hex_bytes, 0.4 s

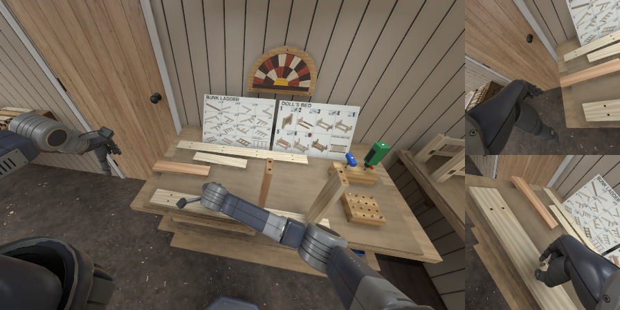R -95 635 378, 0 100 0, -25 0 97, 8, tips 13 30 124, 15 63 126, 7 43 74, -10 40 66, -21 39 59. L -417 422 411, 0 100 0, 21 0 -98, 91, tips 15 7 125, 21 -97 127, 4 -101 125, -12 -101 122, -28 -101 104. Base. Head 10 44. Camera 1518, 0 69 72, 100 0 0

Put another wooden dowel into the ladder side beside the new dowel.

81D806665800800800EE081A80C80480080080080080080080080080080080080093166E9D07FC8048DA2AB8017CF80480084D8008008207FD80182980080182080A800800800800800
